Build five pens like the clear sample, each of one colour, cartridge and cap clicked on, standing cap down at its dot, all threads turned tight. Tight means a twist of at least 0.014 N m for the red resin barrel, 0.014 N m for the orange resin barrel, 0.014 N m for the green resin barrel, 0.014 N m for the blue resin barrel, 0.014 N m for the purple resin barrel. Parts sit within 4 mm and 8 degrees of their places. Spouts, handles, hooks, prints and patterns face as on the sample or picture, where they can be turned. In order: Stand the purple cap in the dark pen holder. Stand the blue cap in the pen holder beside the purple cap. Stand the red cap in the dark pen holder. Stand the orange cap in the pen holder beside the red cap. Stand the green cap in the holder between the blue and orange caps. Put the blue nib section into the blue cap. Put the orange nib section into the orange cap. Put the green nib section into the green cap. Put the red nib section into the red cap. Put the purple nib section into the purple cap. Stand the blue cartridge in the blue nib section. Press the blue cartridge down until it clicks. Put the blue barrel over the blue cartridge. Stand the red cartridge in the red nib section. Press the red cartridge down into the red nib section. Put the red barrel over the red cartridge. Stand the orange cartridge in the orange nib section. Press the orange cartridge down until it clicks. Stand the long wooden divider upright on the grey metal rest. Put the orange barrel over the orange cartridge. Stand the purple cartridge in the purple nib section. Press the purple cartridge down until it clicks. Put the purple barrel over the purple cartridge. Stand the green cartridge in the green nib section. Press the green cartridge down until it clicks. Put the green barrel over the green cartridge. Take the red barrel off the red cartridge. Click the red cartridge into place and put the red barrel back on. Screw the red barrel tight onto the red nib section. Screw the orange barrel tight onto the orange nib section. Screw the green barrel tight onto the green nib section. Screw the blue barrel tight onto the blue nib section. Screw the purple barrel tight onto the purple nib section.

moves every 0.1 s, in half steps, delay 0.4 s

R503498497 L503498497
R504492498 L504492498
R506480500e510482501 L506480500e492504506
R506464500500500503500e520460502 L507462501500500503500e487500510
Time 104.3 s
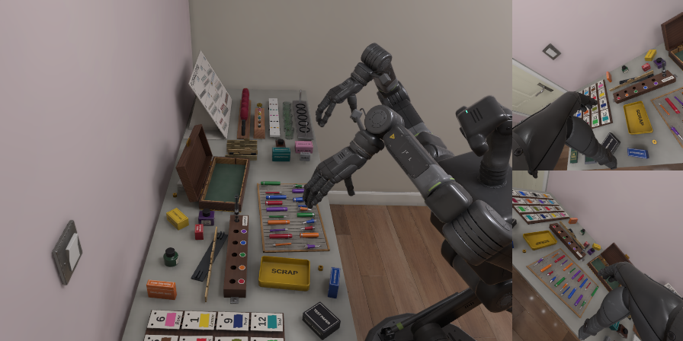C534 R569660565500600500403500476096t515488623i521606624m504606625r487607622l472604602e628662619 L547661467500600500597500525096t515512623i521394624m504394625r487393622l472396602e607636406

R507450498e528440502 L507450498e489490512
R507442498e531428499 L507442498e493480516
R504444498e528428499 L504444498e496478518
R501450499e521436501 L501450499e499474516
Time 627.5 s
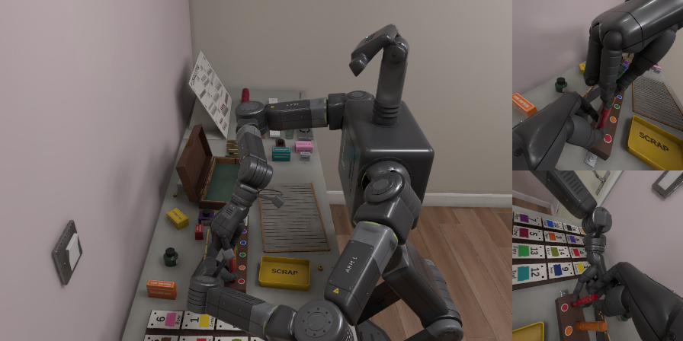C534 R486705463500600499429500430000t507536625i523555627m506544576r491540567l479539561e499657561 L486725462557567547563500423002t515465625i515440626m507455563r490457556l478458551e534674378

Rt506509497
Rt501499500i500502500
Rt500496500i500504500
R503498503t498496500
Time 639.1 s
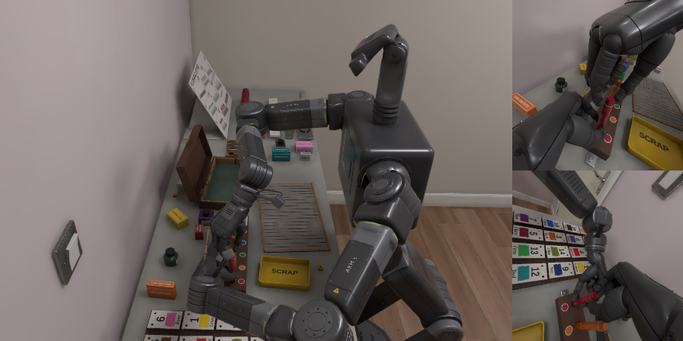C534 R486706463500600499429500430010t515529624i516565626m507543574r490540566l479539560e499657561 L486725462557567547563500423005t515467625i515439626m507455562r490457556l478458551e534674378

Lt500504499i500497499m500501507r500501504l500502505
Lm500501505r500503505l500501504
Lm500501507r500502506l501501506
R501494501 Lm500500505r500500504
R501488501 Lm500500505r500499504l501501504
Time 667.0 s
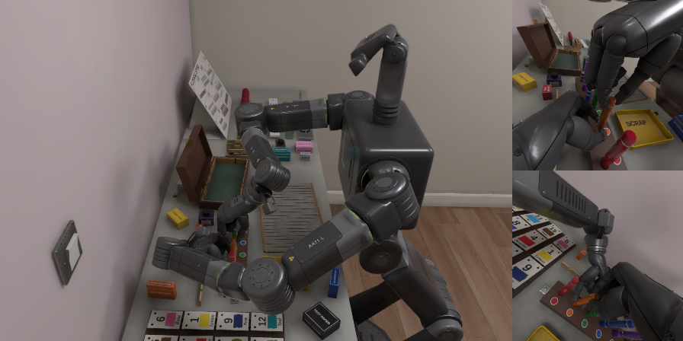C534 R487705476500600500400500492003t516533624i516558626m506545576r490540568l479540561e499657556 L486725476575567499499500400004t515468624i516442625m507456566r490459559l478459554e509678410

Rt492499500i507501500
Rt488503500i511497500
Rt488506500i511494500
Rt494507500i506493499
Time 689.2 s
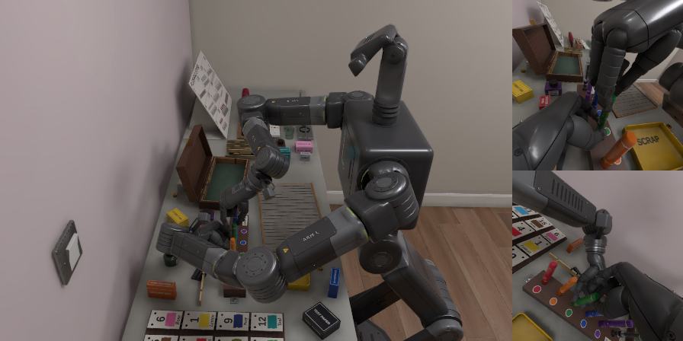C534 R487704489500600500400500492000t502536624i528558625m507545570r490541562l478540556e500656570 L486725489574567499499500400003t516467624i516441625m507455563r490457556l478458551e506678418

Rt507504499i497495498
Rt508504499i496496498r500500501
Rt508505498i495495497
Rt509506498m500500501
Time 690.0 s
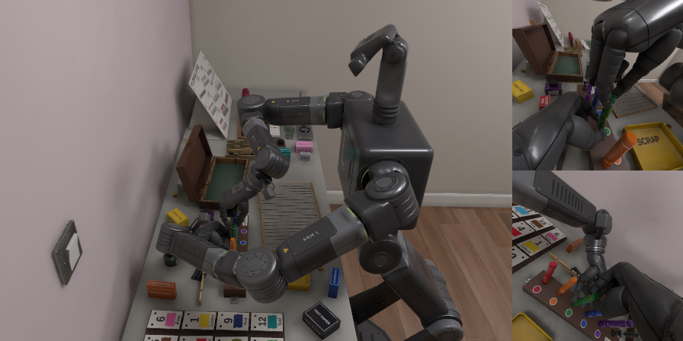C534 R487704489500600500400500492001t510535624i519558625m507545571r490540564l479540557e500656570 L486725489574567499499500400003t516467624i516441625m507455563r490457556l478458551e506678418

Rt500496500i499504500
Rt499495500i499505500
Rt496497500i503503500
Rt491500500i508500500
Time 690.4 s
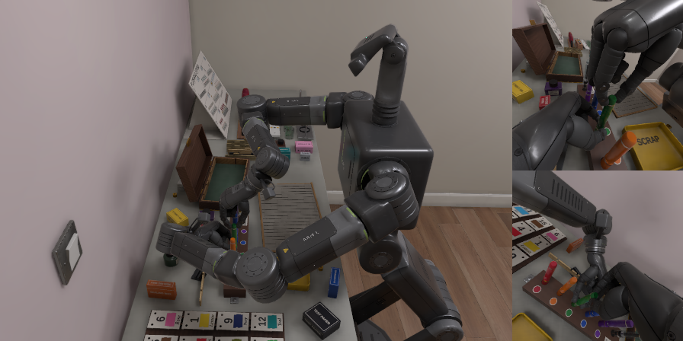C534 R487704489500600500400500492003t516534624i516560625m507545572r490540564l479540557e500656570 L486725489574567499499500400003t516467624i516441625m507455563r490457556l478458551e506678418

Rt488504500i512496500
Rt489506500i510494500
Rt495507500i504493500
Rt502508500i498492499
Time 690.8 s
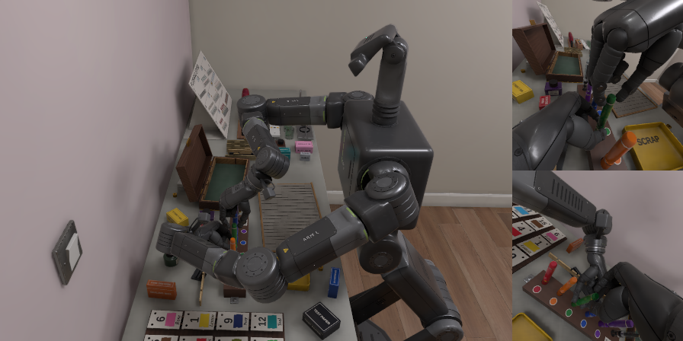C534 R487704489500600500400500492009t512530624i519564625m507545572r490540564l479540557e500656570 L486725489574567499499500400003t516467624i516441625m507455563r490457556l478458551e506678418

Rt507509499i495491498
Rt509506499l500500501
Ri497496498
Rt507504499i497496498
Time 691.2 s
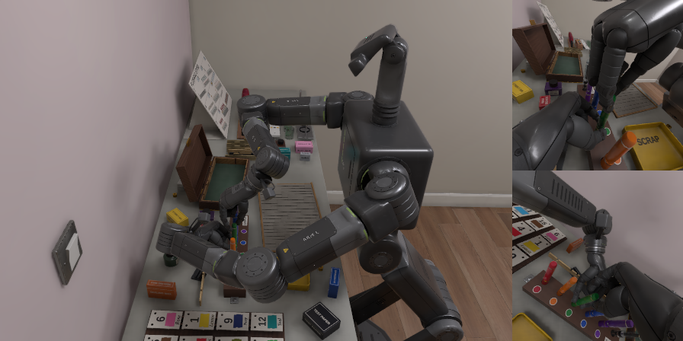C534 R487704489500600500400500492000t503537624i527556625m507545572r490540564l479540557e500656570 L486725489574567499499500400003t516467624i516441625m507455563r490457556l478458551e506678418

Rt507504499i497496498
Rt507505498i496495498
Rt508505498i496495498
Rt508506497i495494497
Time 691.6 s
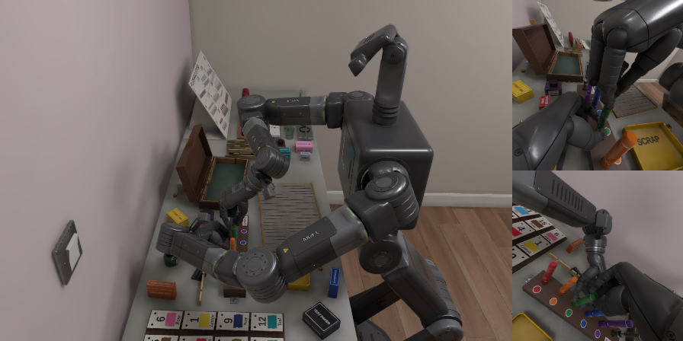C534 R487704489500600500400500492000t507538624i524556625m507545572r490540564l479540558e500656570 L486725489574567499499500400003t516467624i516441625m507455563r490457556l478458551e506678418

Rt508507497
hold
Rt503500500i499501500
Rt501498500i499504500
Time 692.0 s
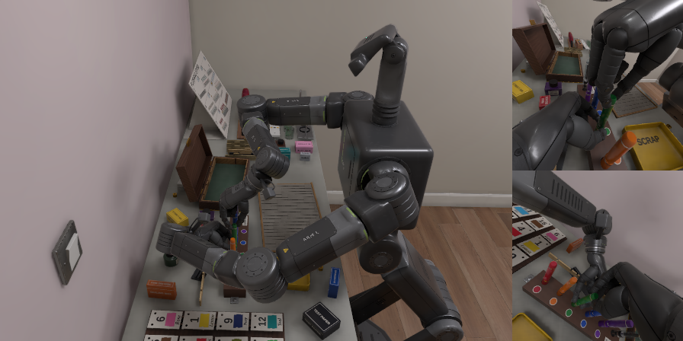C534 R487704489500600500400500492002t511535624i519558625m507545572r490540564l479540558e500656570 L486725489574567499499500400003t516467624i516441625m507455563r490457556l478458551e506678418

Rt501496500i499505500
Rt498496500i500504500
R501500501t493498500i505502500
Rt488503500i510498500
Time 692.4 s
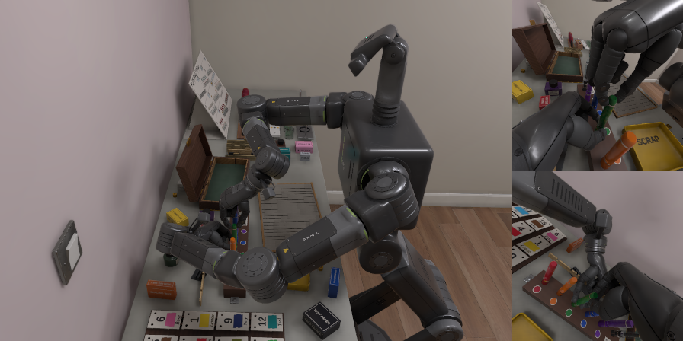C534 R487704489500600500400500492005t516533624i516561625m507545572r490540564l479540558e500656570 L486725489574567499499500400003t516467624i516441625m507455563r490457556l478458551e506678418

Rt488506500i512494500
Rt493507500i508493500
Rt500508499i501492499
Rt506509499i496491498
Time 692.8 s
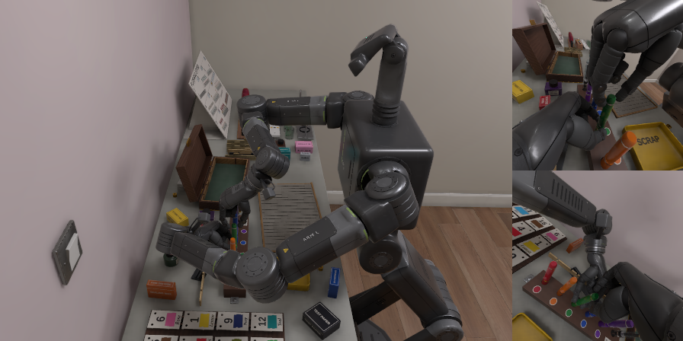C534 R487705489500600500400500492009t510530624i520564625m507545572r490540564l479540558e500656570 L486725489574567499499500400003t516467624i516441625m507455563r490457556l478458551e506678418

Rt507509499i494491498
Rt507505500i496495499
Rt507504499
R503498500t508504499i497496498
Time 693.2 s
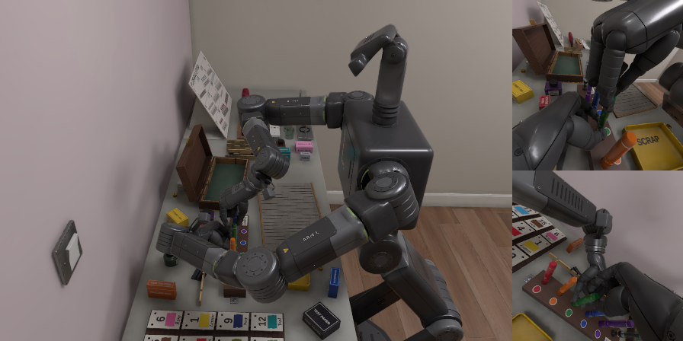C534 R487705489500600500400500492000t504539624i526555625m507545572r490540564l479540558e500656570 L486725489574567499499500400003t516467624i516441625m507455563r490457556l478458551e506678418

Rt508505498i496496497
Rt509505498i496495497
Rt508506497i496494497
Rt508507497i497493497
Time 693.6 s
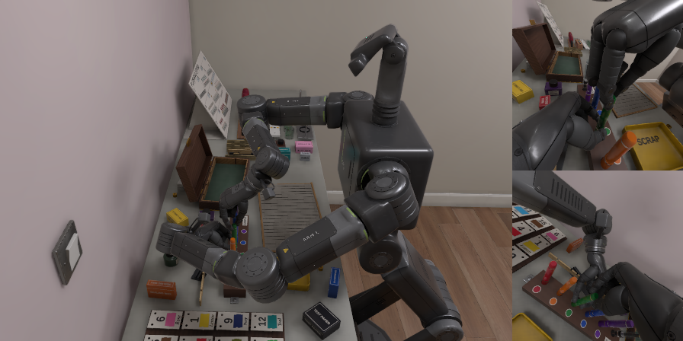C534 R487705489500600500400500492000t506537624i524556626m507545572r490540564l479540558e500656570 L486725489574567499499500400003t516467624i516441625m507455563r490457556l478458551e506679418

Ri497493498
hold
Rt502499500i499502500
Rt501495500i500505500
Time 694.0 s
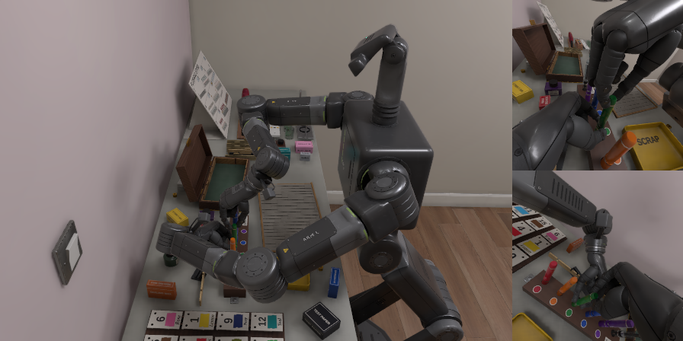C534 R487705489500600500400500492003t513534624i518559625m507545572r490540564l479540558e500656570 L486725489574567499499500400003t516467624i516441625m507455563r490457556l478458551e506678418

Rt500495500
Rt495497500i503503500
Rt490501500i508499500
Rt487505500i511495500
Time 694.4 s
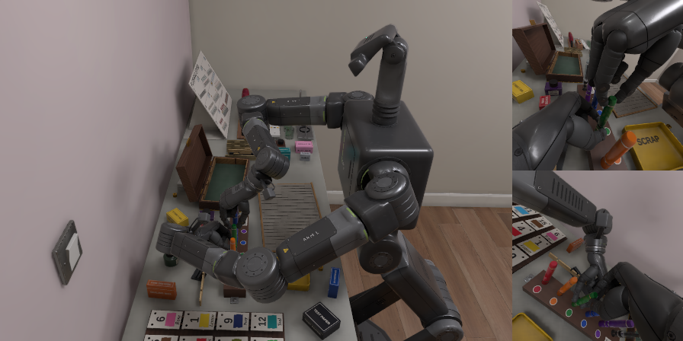C534 R487705489500600500400500492006t516533624i516561625m507545572r490540564l479540558e500656570 L486725489574567499499500400003t516467624i516441625m507455563r490457556l478458551e506678418

Rt490507500i509494500
Rt497508499i504493499
Rt503509499i498492498
Rt507509499i495491498
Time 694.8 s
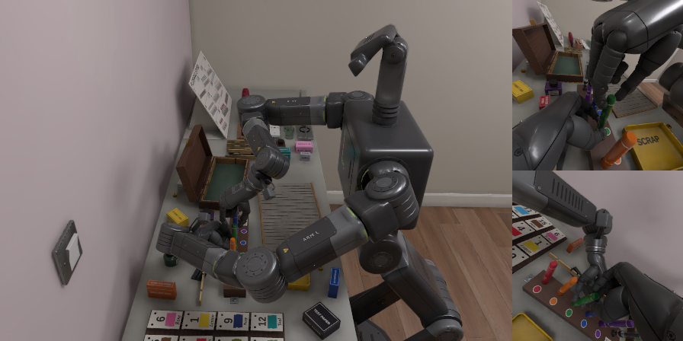C534 R487705489500600500400500492008t507531624i523562626m507545572r490540564l479540558e500656570 L486725489574567499499500400003t516467624i516441625m507455563r490457556l478458551e506678418

Rt508505500i496494499
hold
Rt507504499i497496498
Rt507504498i496496497
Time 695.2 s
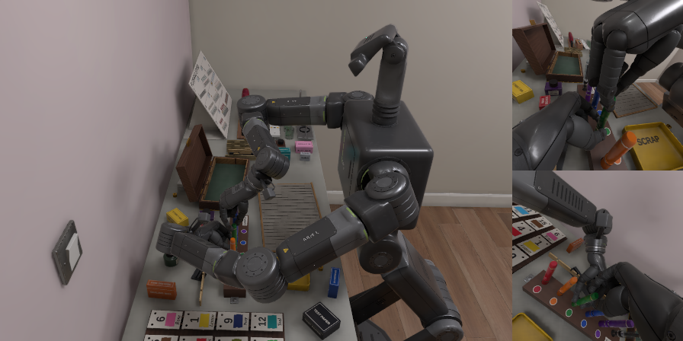C534 R487705489500600500400500492000t505539624i525555625m507545572r490540564l479540558e500656570 L486725489574567499499500400003t516467624i516441625m507455563r490457556l478458551e506678418

Rt508505498i496496497
Rt509505498i496495498
Rt509506498i496494498
hold
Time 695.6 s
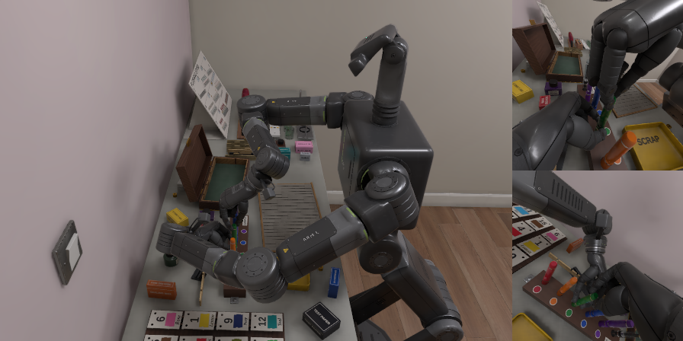C534 R487705489500600500400500492000t507537624i523556625m507545572r490540564l479540558e500656570 L486725489574567499499500400003t516467624i516441625m507455563r490457556l478458551e506679418

Rt506508497i498493498 L501498501
Rt502499499i498502500
Rt501496499i498504500
Rt500495500i499505500
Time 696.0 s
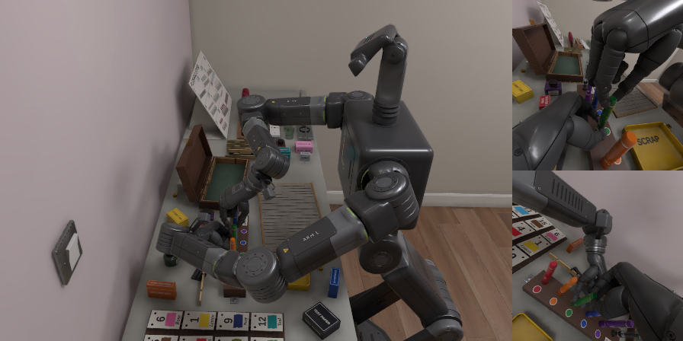C534 R487705489500600500400500492002t514534624i517558625m507545572r490540564l479540558e500656570 L486725489574567499499500400003t516467624i516441625m507455563r490457556l478458551e506679418

Rt498497500i502504500
Rt493500500i507501500
Rt488504500i511497500
Rt488506500i511494500
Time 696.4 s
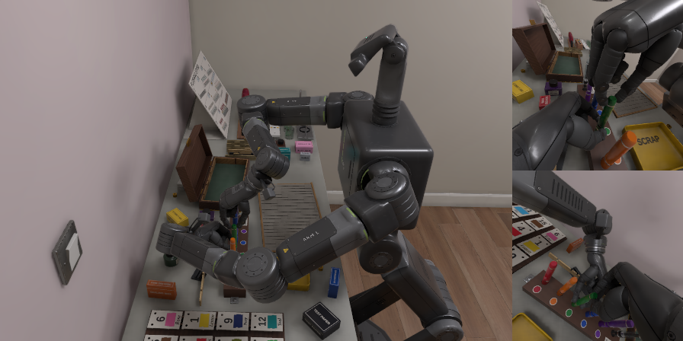C534 R487705489500600500400500492007t516531623i515562625m507545572r490540564l479540558e500656570 L486725489574567499499500400003t516467624i516441625m507455563r490457556l478458551e506679418

Rt494507500i506493500
Rt501508500i500492499
Rt506509499i495491498
Rt507508499i495492498
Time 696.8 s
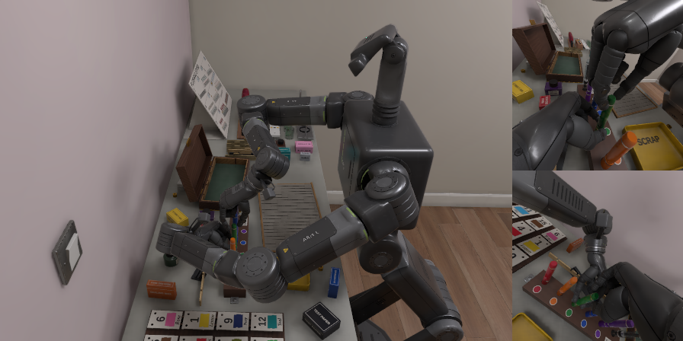C534 R487705489500600500400500492005t505533624i526561626m507545572r490540564l479540558e500656570 L486725489574567499499500400003t516467624i516441625m507455563r490457556l478458551e506679418

Rt507504499i496496498
Ri497496498
Rt508504499i497496498
Rt508505498i496496498
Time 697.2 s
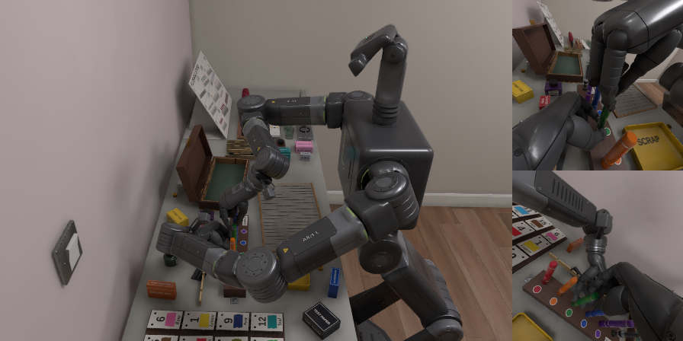C534 R487705489500600500400500492000t505540624i525554625m507545572r490540564l479540558e500656570 L486725489574567499499500400003t516467624i516441625m507455563r490457556l478458551e506679418

Rt508505498i496495498
R501500501t508506498i496495498
Rt507507497i496494497
Rt507508497
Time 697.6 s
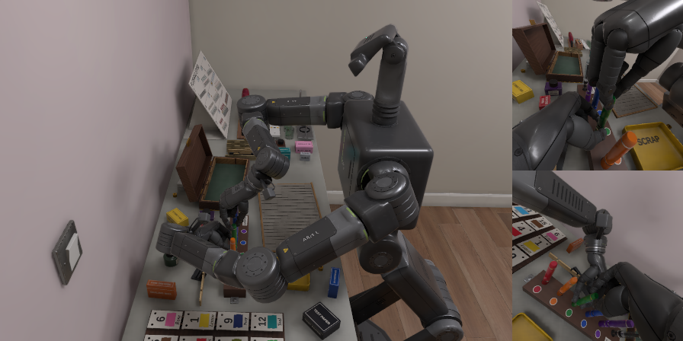C534 R487705489500600500400500492000t508537624i522557625m507545572r490540564l479540558e500656570 L486725489574567499499500400003t516467624i516441625m507455563r490457556l478458551e506679418

Ri499493498
Rt502498500i499503500
Rt500495500i499505500
Rt498495500i500505500
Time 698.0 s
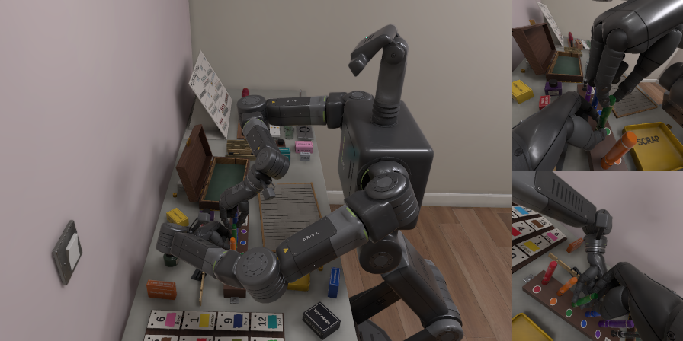C534 R487705489500600500400500492003t514534624i516559625m507545572r490540564l479540558e500656570 L486725489574567499499500400003t516467624i516441625m507455563r490457556l478458551e506679418

Rt494498500i505503500
Rt489502500i509499500
Rt488506500i512495500
Rt491507500i508493500
